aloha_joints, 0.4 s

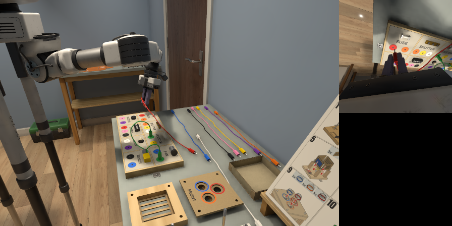R joints 38 100 -100 113 -70 92 43, 605 95 897, -31 -18 -93, 50 -87 0, 12. Torso joints 645. Base. Camera 455 -869 1285, 25 87 -43, 96 -28 -3
[0.667, 1.749, -1.742, 1.980, -1.225, 1.612, 0.745, 0.11, 0.645, 0.000, 0.000, 0.000]

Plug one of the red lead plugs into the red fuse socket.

[0.610, 1.698, -1.817, 1.830, -1.064, 1.704, 0.831, 0.00, 0.645, 0.000, 0.000, 0.000]
